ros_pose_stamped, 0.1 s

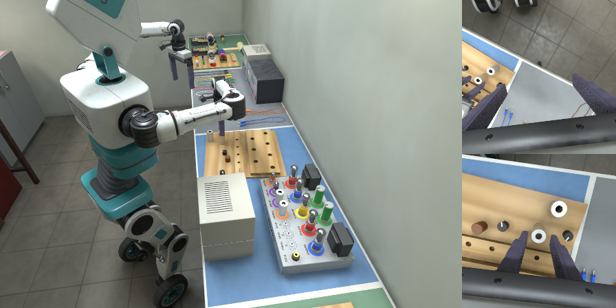R 508 -69 91, 0 0 -100, 61 80 0, 43. L 479 177 282, 0 0 -100, 0 100 0, 128. Base. Camera -259 -953 916, 52 56 -64, 72 -69 -1
right_pose: {position: {x: 0.5085, y: -0.0692, z: 0.0906}, orientation: {x: 0.320, y: 0.948, z: 0.002, w: 0.000}}
right_gripper: {position: 0.0432}
left_pose: {position: {x: 0.4795, y: 0.1771, z: 0.2824}, orientation: {x: 0.000, y: 1.000, z: 0.000, w: 0.000}}
left_gripper: {position: 0.1280}
base: {forward: 0.0000, left: 0.0000, turn_left: 0.000}

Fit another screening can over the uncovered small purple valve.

right_pose: {position: {x: 0.5085, y: -0.0693, z: 0.0866}, orientation: {x: 0.320, y: 0.948, z: 0.002, w: 0.001}}
left_pose: {position: {x: 0.4796, y: 0.1770, z: 0.2826}, orientation: {x: 0.000, y: 1.000, z: 0.000, w: 0.000}}
